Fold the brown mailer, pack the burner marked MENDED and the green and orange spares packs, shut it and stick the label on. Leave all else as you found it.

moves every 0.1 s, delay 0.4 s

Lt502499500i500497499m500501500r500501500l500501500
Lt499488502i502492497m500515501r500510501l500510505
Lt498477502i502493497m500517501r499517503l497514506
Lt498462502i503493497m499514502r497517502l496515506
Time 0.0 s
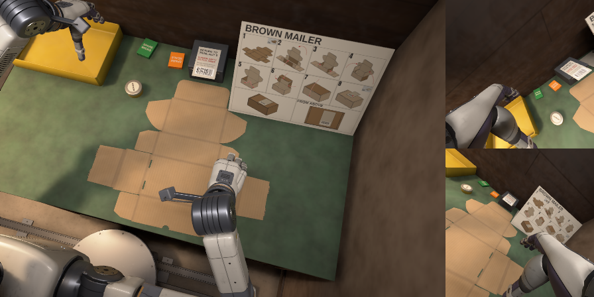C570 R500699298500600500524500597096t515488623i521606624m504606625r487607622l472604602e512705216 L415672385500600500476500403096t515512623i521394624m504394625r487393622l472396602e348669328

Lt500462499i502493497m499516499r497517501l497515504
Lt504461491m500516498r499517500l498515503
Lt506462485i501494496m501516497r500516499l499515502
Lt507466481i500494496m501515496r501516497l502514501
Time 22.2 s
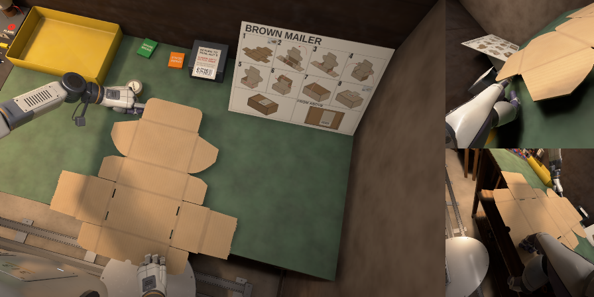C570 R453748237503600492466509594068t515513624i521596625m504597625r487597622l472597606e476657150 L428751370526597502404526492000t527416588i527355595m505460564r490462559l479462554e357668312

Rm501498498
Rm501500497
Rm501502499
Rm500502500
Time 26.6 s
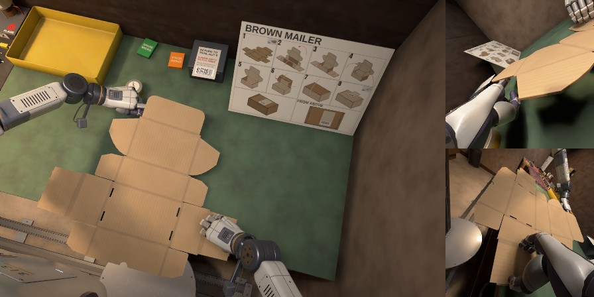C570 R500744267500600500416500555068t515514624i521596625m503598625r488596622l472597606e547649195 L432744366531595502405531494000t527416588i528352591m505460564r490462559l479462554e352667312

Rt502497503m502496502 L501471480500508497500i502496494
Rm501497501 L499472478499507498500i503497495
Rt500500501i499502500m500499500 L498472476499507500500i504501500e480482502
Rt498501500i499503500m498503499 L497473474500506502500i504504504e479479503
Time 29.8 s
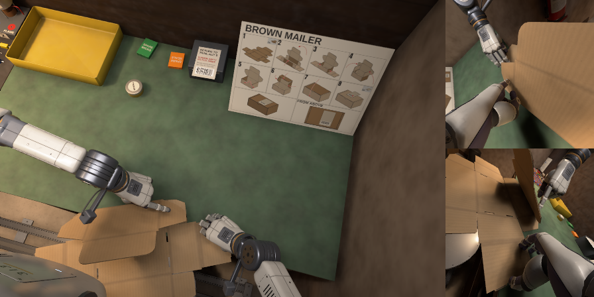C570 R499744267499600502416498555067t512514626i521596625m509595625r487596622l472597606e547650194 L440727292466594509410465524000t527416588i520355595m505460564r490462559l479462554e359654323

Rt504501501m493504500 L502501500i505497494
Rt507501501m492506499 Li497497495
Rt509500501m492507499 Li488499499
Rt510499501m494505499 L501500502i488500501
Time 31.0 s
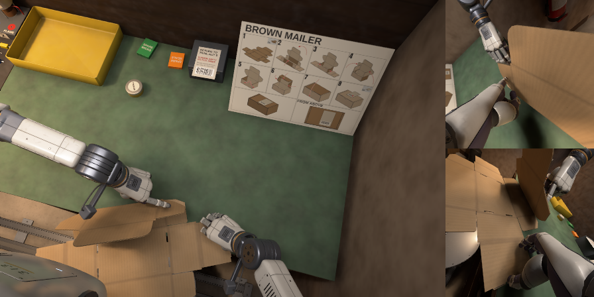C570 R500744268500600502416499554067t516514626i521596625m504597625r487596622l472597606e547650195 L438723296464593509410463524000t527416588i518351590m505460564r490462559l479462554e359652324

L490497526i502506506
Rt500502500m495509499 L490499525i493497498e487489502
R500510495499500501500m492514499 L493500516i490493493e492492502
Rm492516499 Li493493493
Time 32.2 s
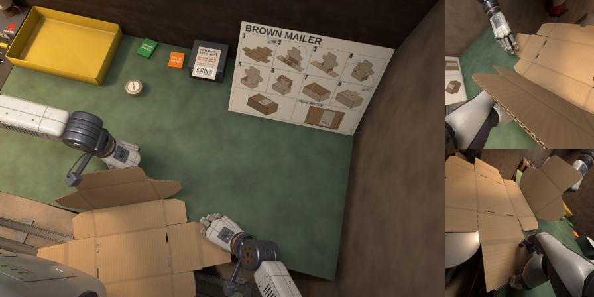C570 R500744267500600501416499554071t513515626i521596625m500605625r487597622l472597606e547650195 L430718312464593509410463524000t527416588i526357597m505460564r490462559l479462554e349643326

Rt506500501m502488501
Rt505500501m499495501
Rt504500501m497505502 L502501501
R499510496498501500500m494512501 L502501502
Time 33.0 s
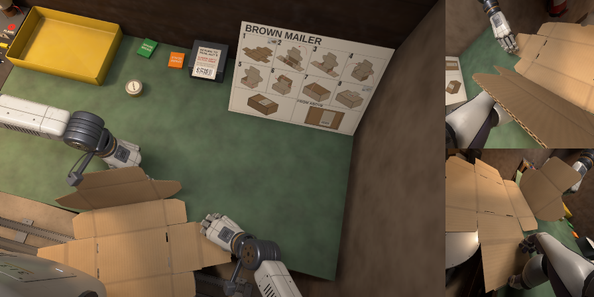C570 R499744267500600502416499554062t514514627i521596625m505588625r487597622l472597606e547650195 L431719312464593509410463524000t527416588i526357597m505460564r490462559l479462554e349643326

R500510499498504499500 L507501511500504500500
R501510498498505499500t502501500m506492501 L508500511500504500500
R501510499498505499500i498502500 L509500512500503500500
R501509499498505499500t504501501i496503500 L508501512500503500500
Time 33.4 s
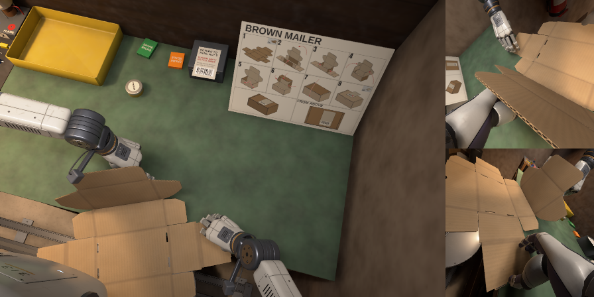C570 R499744267501600500416500555068t513515626i521596625m499601624r487597622l472597606e547650195 L431718314464593510411463525000t527416588i526357597m505460564r490462559l479462554e349643326

R502509500499505498500t506500501i494504500m502491502 L508501512500504500500
R502509499499505498500t507501501i494504499m501488502 L508501511500504500500
R503509499498505499500t508501500i497501499m499489502 L509500510500504500500
R504510498498505499500 L509500510500504500500
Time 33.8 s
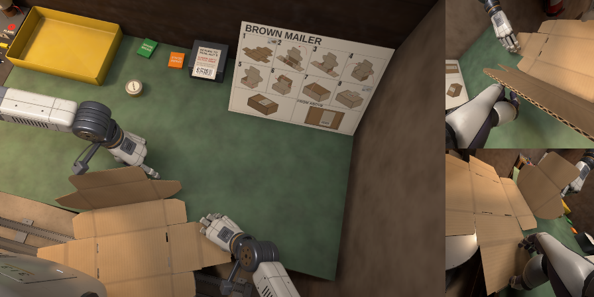C570 R499744267500600500419500559069t511514626i523595626m504600624r487597622l472597606e547650194 L434718318465593512412463529000t527416588i526357597m505460564r490462559l479462554e352642327

R503510498498504499500 L508500509
L504501505500501500500
hold
hold
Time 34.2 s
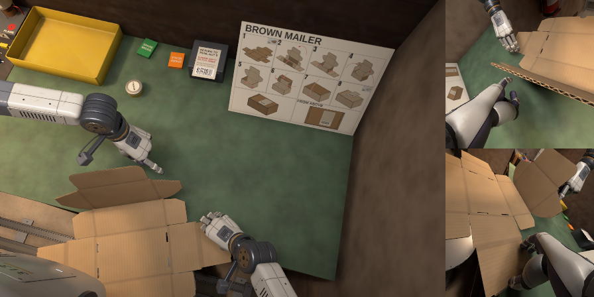C570 R499744268500600501423500563071t512511626i517598625m506597624r487597622l472597606e546650193 L437718323466593514414463535000t527416588i526357597m505460564r490462559l479462554e355642328

hold
hold
R503509495499501502500 L479501500499498500500
R503509495501501503500 L457502499499495499500e455494494
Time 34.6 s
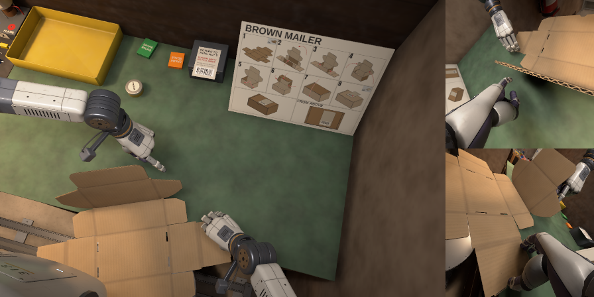C570 R499744269500600501424500565070t513511626i517598625m506595624r487597622l472597606e546650193 L438718324466593515415463536000t527416588i526357597m505460564r490462559l479462554e357642328

Rt502503500i504498500m498503500 L446503498499494498500e444491490
R499510496500501501500t500501500m498509499 L446502497500494498500
Rt500501500m498514498 L447502497499494498500
Rm499513498 L448502498499494498500
Rm501500500 L449502498499493498500
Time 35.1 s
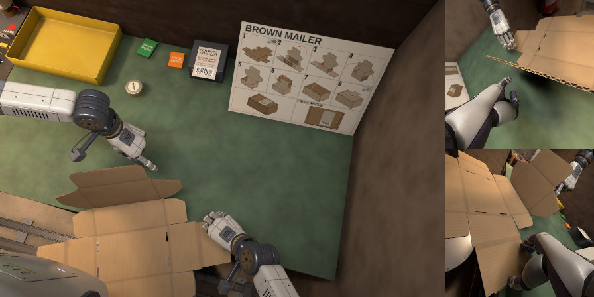C570 R500744268498600503424497565066t515513626i517598625m505591626r487597622l472597606e547649193 L429719324466593513413464534000t527416588i526357597m505460564r490462559l479462554e348641327

Rt503500501m501494501 L450502495499493499500
Rt503500501m501492501 L451503490499492499500
Rt504500501m501495501 L454504484499490498500
Rt505500501 L457506477500487498500
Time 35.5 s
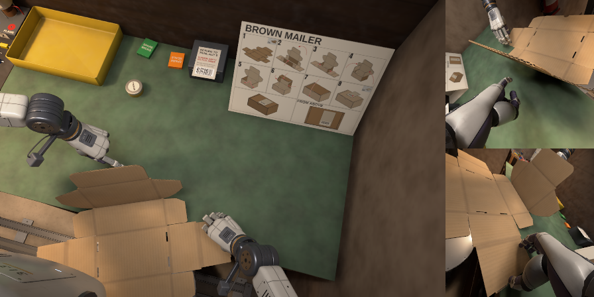C570 R500744268499600502424498565070t513514626i521596625m502604624r487597622l472597606e547649193 L406720322469595510409467526000t527416588i526357597m505460564r490462559l479462554e325637319

Rm500498501 L459507473500486498500
Rm500497500 L458507470500486498500
Rt505500500m500495500 L458506469500486498500
L460506469499486498500
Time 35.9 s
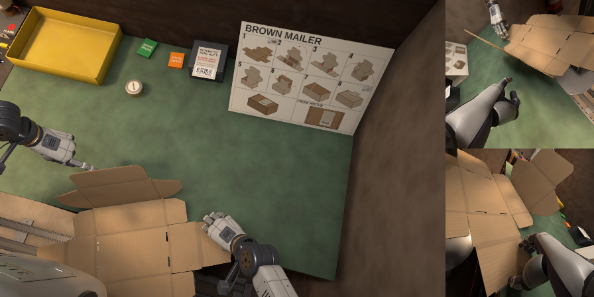C570 R500744268499600502425498566067t514514626i521596625m504598625r487597622l472597606e547649193 L385721317471596505406471515000t527416588i526357597m505460564r490462559l479462554e305633304

Rt504500500m500497500 L463507469499485498500
Rm500498500 L474509465500484498500
Rm500499500 L487509461501484499500
Rt503500501m500502501 L499509460500485499500
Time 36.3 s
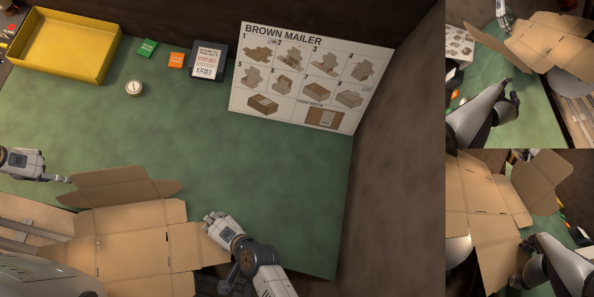C570 R500744268499600502424498565066t514514626i521596625m504595625r487597622l472597606e547649193 L367724304474597499404474495000t527416588i526357597m505460564r490462559l479462554e291626286

Rm500504501 L505508463500486498500
Rm500505501 L509509463501486498500
Rm500506500 L511510462501485498500
Rm500507499 L519509468501485498500
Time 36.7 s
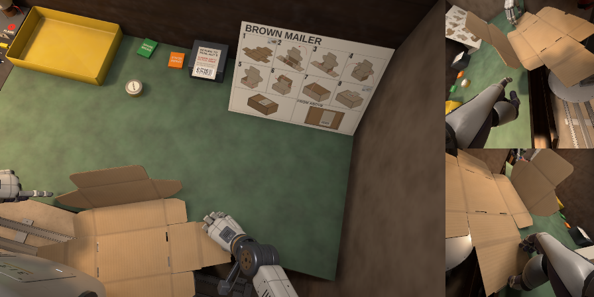C570 R500744268499600502424498565066t514514626i521596625m504594625r487597622l472597606e547649193 L355727289478597494407477473000t527416588i526357597m505460564r490462559l479462554e285618273

Rt502499500 L528509480501485499500e512537516
Rm500499499 L535509490501486500500e518545519
Rm500496500 L539508496500488500500e523547518
Rm500495500 L540508496499489500500e525547515
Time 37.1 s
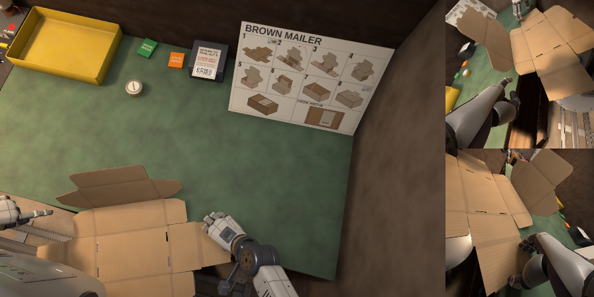C570 R500744268499600502424498565066t514515626i521596625m504597626r487597622l472597606e547649193 L358731272482598490414479454000t527416588i526357597m505460564r490462559l479462554e285622273

Rt503500501 L540509496500488500500e529548512
Rm500497501 L538509497500489500500
L534509500500491500500
Rt504499500m500499500 L527509504500495501500
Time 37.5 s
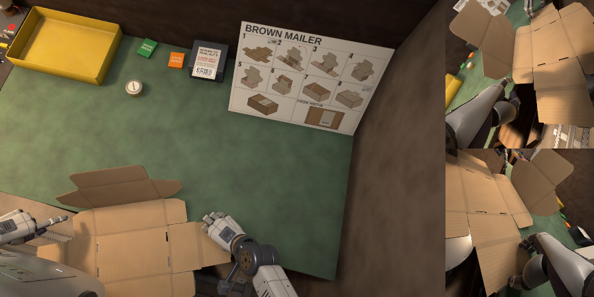C570 R500744268499600502424498566068t514514626i521596625m504599625r487597622l472597606e547649193 L371735265486598488425481437000t527416588i526357597m505460564r490462559l479462554e292640280

R499510497 L520509508
L514507509
hold
Rm500500501
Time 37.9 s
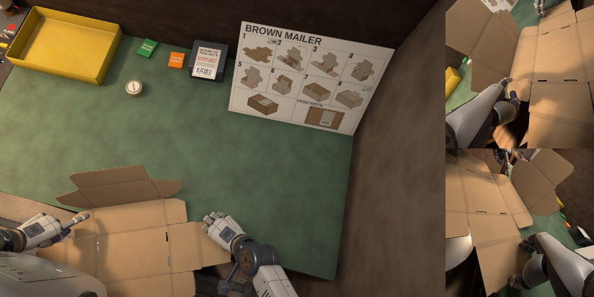C570 R500744268499600502425498566066t514515626i521596625m504596625r487597622l472597606e547649193 L387739264488598485435481426000t527416588i526357597m505460564r490462559l479462554e304658284

Rm499501501
hold
Rt503500501m499502501
L501500502
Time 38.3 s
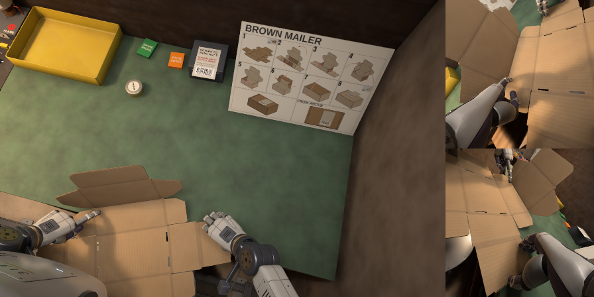C570 R500744268499600502424498565066t514514626i521596625m504596625r487597622l472597606e547649193 L392741267488598485437481425000t527416588i526357597m505460564r490462559l479462554e309663285

Rm500503500 L501501505
L501502510
Rm500504499 L501502514500501500500
L502501516500503500500
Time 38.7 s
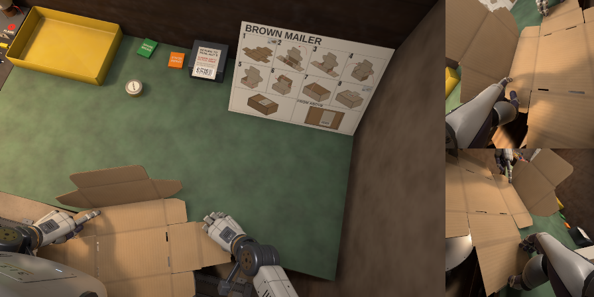C570 R500744268499600502424498565066t514514626i521596625m504595626r487597622l472597606e547649193 L392741267488598485437481425000t527416588i526357597m505460564r490462559l479462554e309663285

Rm501500499 L503500517500504500500i500499500
Rm500497500 L503500517500504500500i499500501e501492512
Rt502500500 L504500518500504500500
L504500517500504500500
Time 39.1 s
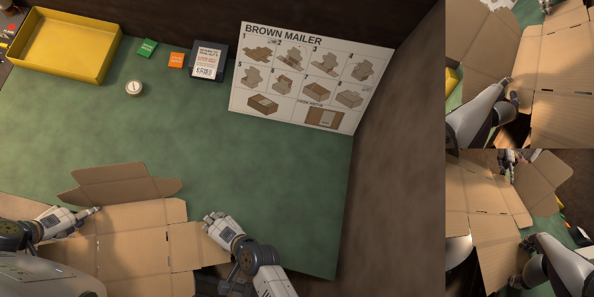C570 R500744268499600502424498565067t514515626i521596625m504599625r487597622l472597606e547649193 L392742271488598485436481426000t527416588i527357597m505460564r490462559l479462554e308662286

L504500517500504500500i499499498
L504500517500504500500i499496494
Rm501499501 L505500518500504500500
Rm501498501 L504500517500504501500i499497495
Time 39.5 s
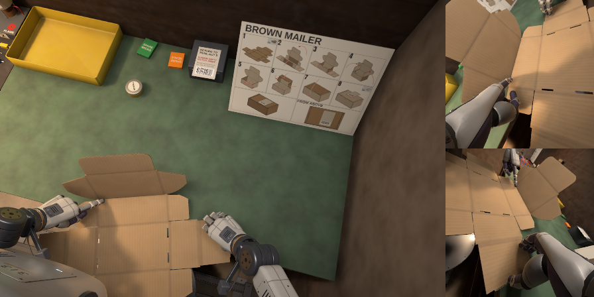C570 R500744268500600502425498566066t514515626i521596625m504597625r487597622l472597606e547649193 L393742278487598486431481430000t527416588i527357598m505460564r490462559l479462554e308658291

Rm502498501 L503500510i499499499
L502500504i499502503
Li499504506
Rm501500500 Li500505507
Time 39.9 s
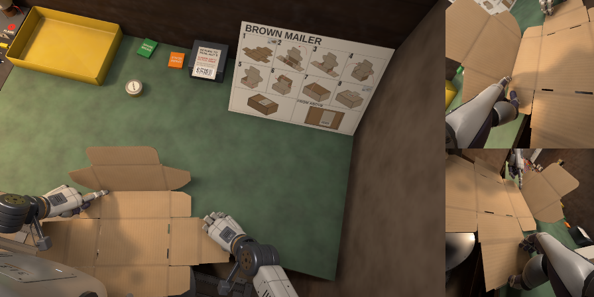C570 R500744268499600502425498566066t514515626i521596625m504596625r487597622l472597606e547649193 L394742285486598487427481435000t527416588i527354593m505460564r490462559l479462554e309656294

Rm500500499 L501500500500500500500i501506507
Rm499501499
Rt501501501m498501500 L502501505500501500500i500499499
R499510497500500501500m499501500 L504502514500503500500i500496496
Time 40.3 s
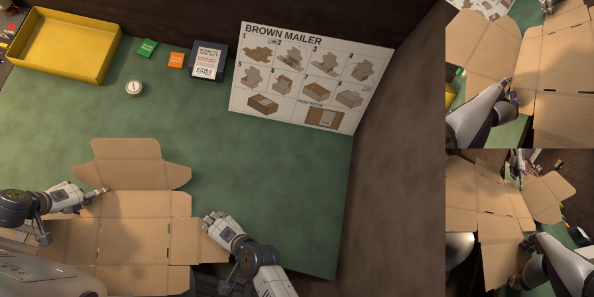C570 R500744268499600503425498566066t514514626i521596625m505595626r487597622l472597606e547649193 L394742287486598488426481436000t527416588i526356597m505460564r490462559l479462554e309655295

R499510498499500501500 L506502520500504500500i500496495
Rt502500500m501499500 L507501523500505500500i499496494
Rm502499501 L508501523500505500500i498495494e508492514
Rm503499502 L508501523500505500500i496495494
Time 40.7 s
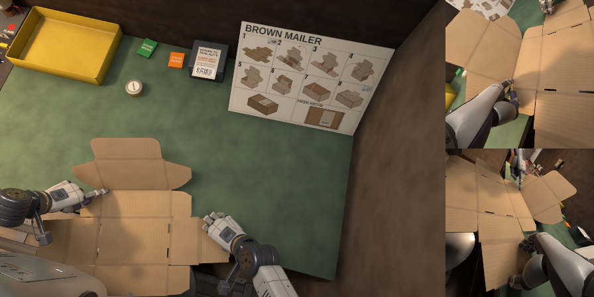C570 R500744268500600502425498566066t514515626i521596625m504596625r487597622l472597606e547649193 L394742288486598488425481436000t527416588i527359601m505460564r490462559l479462554e309655296

L508500522500505501500i496495494
Rm503499503 L508500521499505501500i496496494
L509500520499505500500i498496494
L509501519500505500500i501496494
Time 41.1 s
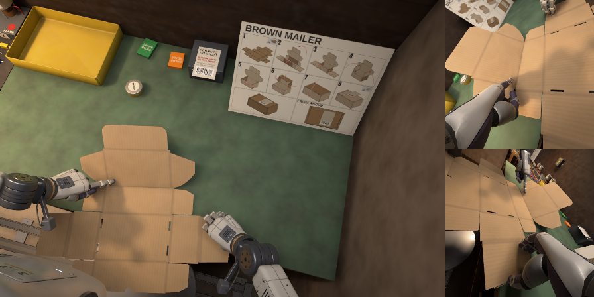C570 R500744268500600501425499566066t515514626i521596625m504596625r487597622l472597606e547649193 L397743297485598489420482442000t527416588i527356597m505460564r490462559l479462554e311652300

L508501518500505500500i505496494
L508501517500504500500i507497495
L509500517500504500500i507500499
L509500517500504501500i504503504
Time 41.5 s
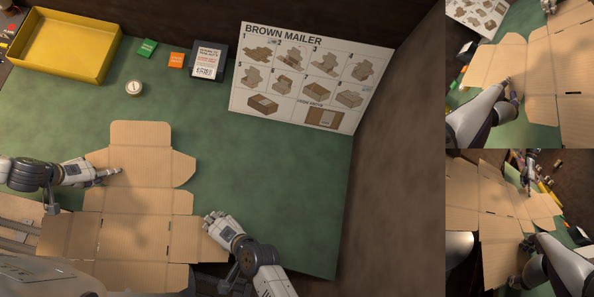C570 R500744269499600503425497566066t516514626i521596625m505595626r487597622l472597606e547649193 L400742306484598490416481449000t527416588i524352591m505460564r490462559l479462554e315649305

L507500513500503501500i499507510
Li492510513
L501501502i487510512
L500501501i487511512
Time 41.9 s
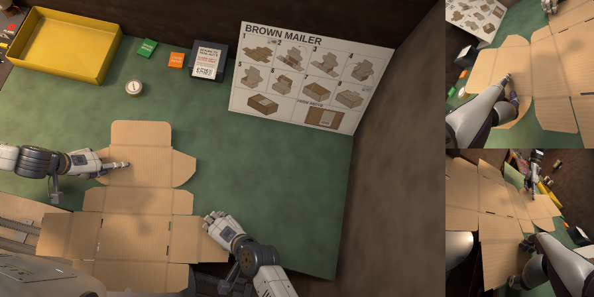C570 R500744269499600503425497566067t516513626i521596625m505594627r487597622l472597606e547649193 L403742313484598491413482455000t527416588i532350587m505460564r490462559l479462554e318647310

Li489509508
Li496503503
Li505495495
Li512495494
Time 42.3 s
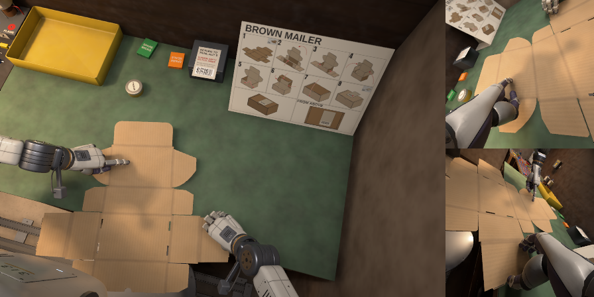C570 R500744269499600503425497566067t516513626i521596625m505594627r487597622l472597606e547649193 L404742315483598492412481456000t527416588i524359600m505460564r490462559l479462554e321646312

L501503501i512496495
L501506500i512496493e503500502
L501508500i511493489
L501509501i506493491
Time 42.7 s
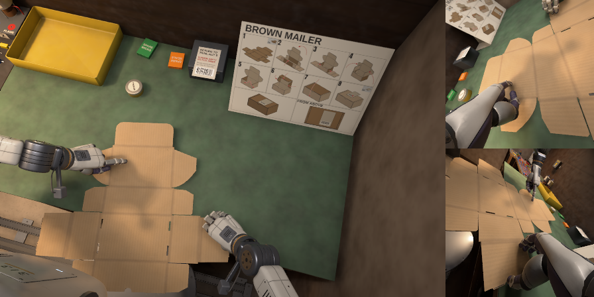C570 R500744269499600503425497566067t516513626i521596625m505594627r487597622l472597606e547649193 L404742315483598492412481456000t527416588i521361602m505460564r490462559l479462554e321646312

L498501498i496499500
L493487493i487503506
R498505495 L489479490i487504508
R498497495 L488477489i493504505
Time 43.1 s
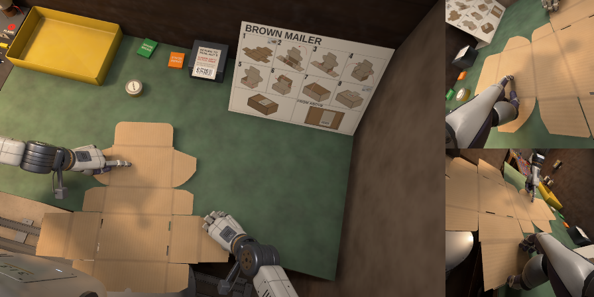C570 R500744269499600503425497566067t516513626i521596625m505594627r487597622l472597606e546649193 L404745315483598492412481456000t527416588i536355592m505460564r490462559l479462554e321647312

R498490495t499501500m499501497 L484479485499501501500i500502502
R498483497499501500500t499501500m497503497 L479484479499503502500i503500500
R497484493498505499500m498501498 L471490473499504503500
R494489486496509498500 L465494467498505504500
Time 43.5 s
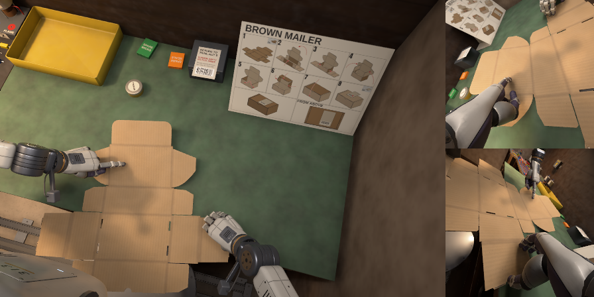C570 R500744268499600502425497566066t515514626i521596625m506595627r487597622l472597606e547649193 L400739312483598492412481456000t527416588i524356596m505460564r490462559l479462554e318645310

R492493480494513497500t501500500 L462497464498506504500e475485480
R492495477493516496500 L461498463498507504500
R492496476493517496500 L463498462498507505500
R492497476493517495500 L466498461498506505500
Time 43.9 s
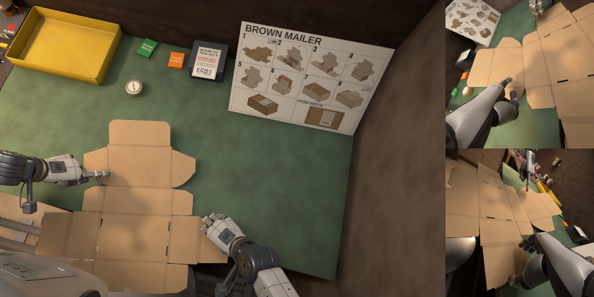C570 R499738265500600499428500569066t514515626i521596625m504597625r487597622l472597606e549643192 L390733302480598491411478460000t527416588i526356597m505460564r490462559l479462554e308639305

R493497476493517495500 L471501457498506504500
R493497476493517495500 L478504453499507504500
R492498476493517496500 L483506450499507504500
R492499477494517496500 L485507449499506503500
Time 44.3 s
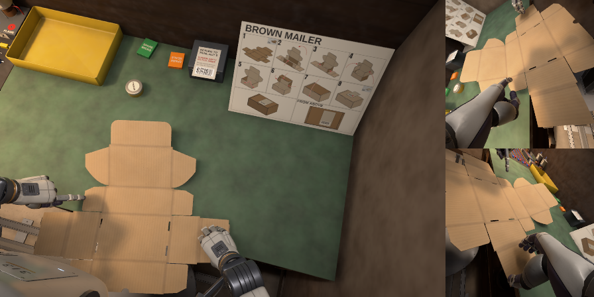C570 R496736255503599489446511583065t515515626i521596625m504596625r487597622l472597606e542645179 L374732286473596491409471470000t527416588i527356597m505460564r490462559l479462554e298633295

R493502477495518497500 L487509452499506503500e496515483
R493506477497518499500 L489511455499506503500
R494511481499515500500 L492516466
R496514488500511500500 L497522478
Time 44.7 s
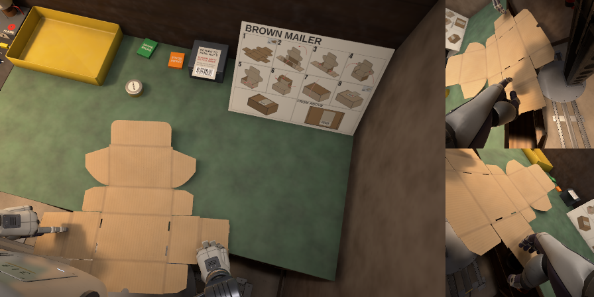C570 R493735245506597478470522593065t515515626i521596625m504596625r487597622l472597606e525649163 L365733266467594493408466479000t527416588i527356597m505460564r490462559l479462554e293633286

R498516495500506500500 L500524491
R499518500 L501521499
R500514502 L500514502
hold
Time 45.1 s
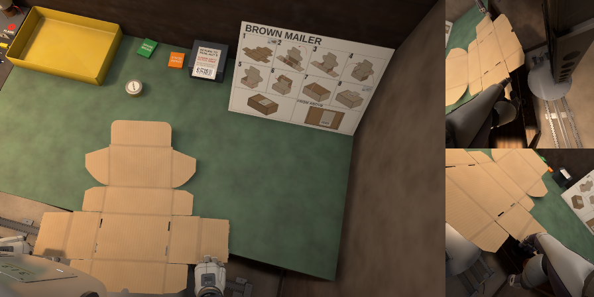C570 R490738236501597474493526596065t515515626i521596625m504596625r487597622l472597606e507649152 L361739249463593494408463485000t527416588i527356597m505460564r490462559l479462554e293640281

hold
hold
hold
hold
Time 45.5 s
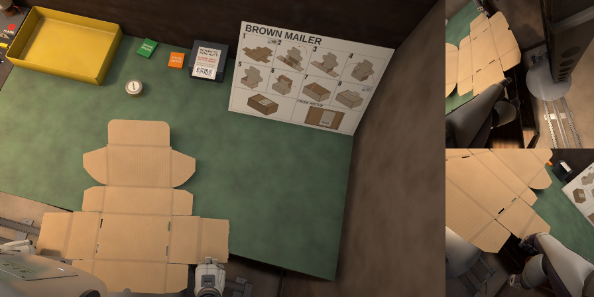C570 R490744235500597474496526596065t515515626i521596625m504596625r487597622l472597606e502652152 L361746248463593494408463485000t527416588i527356597m505460564r490462559l479462554e296646281

L499500500
hold
hold
hold
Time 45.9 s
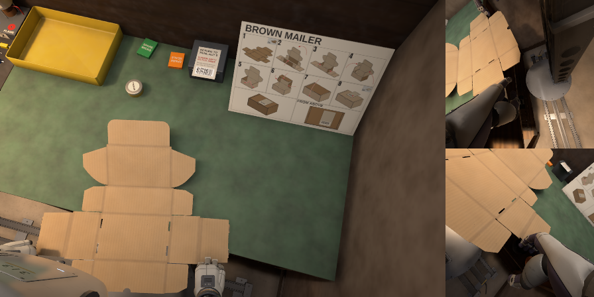C570 R490744235501597474496526596065t515515626i521596625m504596625r487597622l472597606e502653152 L361746248463593494408463485000t527416588i527356597m505460564r490462559l479462554e296646281

hold
R498500505500501500500 L499500507500501500500
R497500509 L498500514500502500500
R497500510500502499500 L499500520500503500500
